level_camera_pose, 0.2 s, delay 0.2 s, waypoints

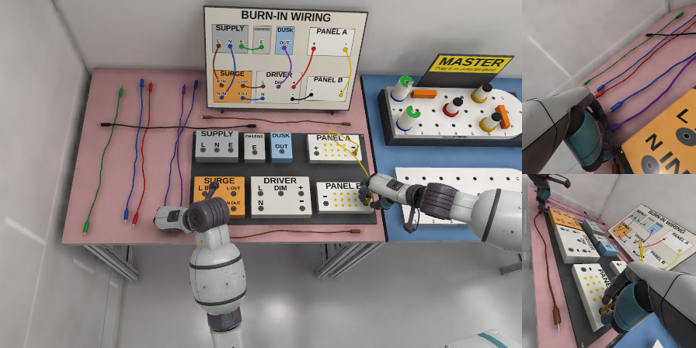R 427 1142 443, -5 100 5, -67 -7 74, 11, tips 22 40 153, 34 72 154, 9 70 154. L -178 1209 361, -1 100 -1, 100 0 -9, 0, tips 24 -44 133, 27 -70 134, 9 -56 79. Base. Camera 1201, 7 91 41, 100 -7 0
R607786361495600505433493574011t500500500i500500500m500500500 L455802340499600499600500491000t500500500i500500500m500500500 B500500500

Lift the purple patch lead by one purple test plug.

R607784361499600510433492574026t500495500i501509500m500512501 Lt500493497i501507497 B500500499
